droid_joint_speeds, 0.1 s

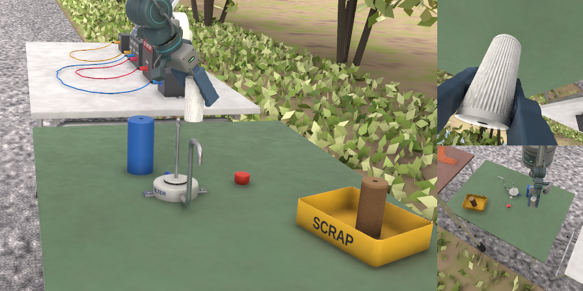R joints -35 47 101 -1 -5 1, 609 402 935, 48 34 -81, -56 83 1, 42. Torso joints 264. Camera 477 -971 1250, 13 94 -30, 99 -12 6

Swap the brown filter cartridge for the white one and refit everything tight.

[0.21, -0.37, 0.54, 0.65, -0.18, -0.59, 0.63, 0.000]
